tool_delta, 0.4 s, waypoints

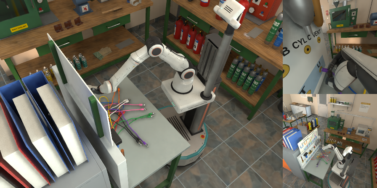R -428 1341 1036, -54 74 -39, -58 0 81, 0, tips 23 56 156, 26 75 157, 10 63 89, -14 61 80, -31 59 72. Base. Camera 1409, 1 77 64, 100 -1 0

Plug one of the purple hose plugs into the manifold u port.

R499499498500500499500t504523486i504479486m500500501r500500501l501500500 B500500500
